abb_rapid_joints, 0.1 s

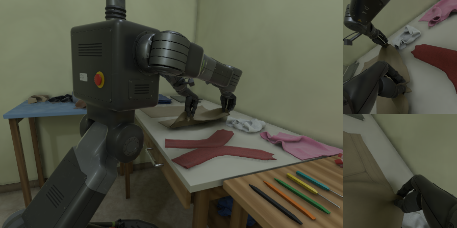R joints 79 7 -78 41 -129 56 -140, 713 -86 862, -1 0 -100, 100 0 -1, 1, tips 15 36 125, 20 51 126, 5 52 125, -12 47 121, -27 49 109. L joints 93 12 -104 117 46 -81 99, 392 -55 888, 0 0 -100, -97 23 0, 2, tips 15 -36 125, 22 -52 126, 5 -53 126, -13 -48 123, -28 -49 109. Torso joints 280. Base. Camera -384 -586 1139, 74 62 -26, 65 -76 4
T_ROB_R: MoveAbsJ [79.1,7.5,-77.9,41.0,-129.4,56.5,-139.6], vmax, fine, tool0;
T_ROB_R: g_MoveTo 0.8;
T_ROB_R: Set_thumb [14.9,35.9,124.9];
T_ROB_R: Set_index [19.7,51.3,125.8];
T_ROB_R: Set_middle [5.1,51.9,125.4];
T_ROB_R: Set_ring [-12.4,47.1,121.2];
T_ROB_R: Set_little [-27.3,48.9,109.4];
T_ROB_L: MoveAbsJ [93.1,12.1,-104.4,116.5,46.1,-80.8,99.3], vmax, fine, tool0;
T_ROB_L: g_MoveTo 1.7;
T_ROB_L: Set_thumb [15.0,-35.9,125.4];
T_ROB_L: Set_index [22.4,-52.1,126.2];
T_ROB_L: Set_middle [4.6,-53.2,126.2];
T_ROB_L: Set_ring [-12.7,-48.0,122.6];
T_ROB_L: Set_little [-27.8,-48.9,109.3];
Set_torso [279.6];
Set_base [0.0,0.0,0.0];

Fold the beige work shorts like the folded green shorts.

T_ROB_R: MoveAbsJ [80.6,5.8,-77.7,39.3,-129.1,57.8,-139.1], vmax, fine, tool0;
T_ROB_R: g_MoveTo 0.0;
T_ROB_R: Set_thumb [19.4,70.8,108.3];
T_ROB_R: Set_index [19.5,32.0,116.9];
T_ROB_R: Set_middle [5.0,42.5,120.4];
T_ROB_R: Set_ring [-12.4,46.9,121.1];
T_ROB_R: Set_little [-27.2,48.9,109.4];
T_ROB_L: MoveAbsJ [95.1,15.7,-102.8,118.7,48.3,-80.8,97.3], vmax, fine, tool0;
T_ROB_L: g_MoveTo 0.0;
T_ROB_L: Set_thumb [19.2,-73.0,107.5];
T_ROB_L: Set_index [19.2,-32.2,116.5];
T_ROB_L: Set_middle [4.7,-42.2,120.8];
T_ROB_L: Set_ring [-12.4,-46.6,121.9];
Set_base [0.2,0.0,0.0];
